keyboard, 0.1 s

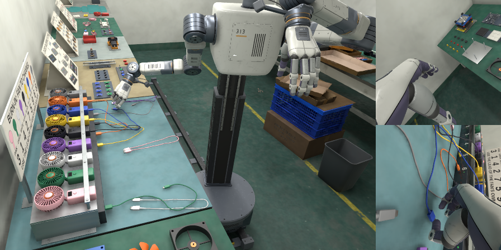R -354 768 1365, -56 83 -3, 7 1 -100, 13, tips 17 27 106, 17 67 107, 6 43 74, -10 40 66, -21 39 59. L 277 293 691, 0 100 0, -4 0 100, 96, tips 15 12 123, 21 -106 124, 4 -106 125, -13 -107 122, -28 -104 102. Base. Camera 791, 3 54 84, 100 -5 0

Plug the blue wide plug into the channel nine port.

R> a1 f4 e3 j1
